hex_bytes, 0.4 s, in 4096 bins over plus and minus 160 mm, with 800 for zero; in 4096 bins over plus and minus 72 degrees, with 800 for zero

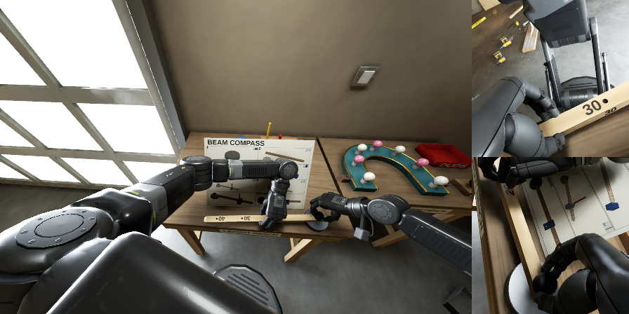R 325 599 248, 1 100 0, -69 1 72, 25, tips 15 27 124, 24 67 125, 6 67 125, -10 42 56, -22 41 51. L 104 618 245, -28 96 -1, 1 1 100, 18, tips 16 -30 124, 23 -63 125, 7 -63 125, -10 -43 56, -22 -42 51. Base. Head 25 47. Camera 657, 0 73 68, 100 0 0

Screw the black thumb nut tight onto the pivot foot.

80F80B804806809B7DE617F98247F48027DF7FC8037EA7F7800800800800800800800800800800800800F5E800800800800800800800800800800800800800800800800800800800800
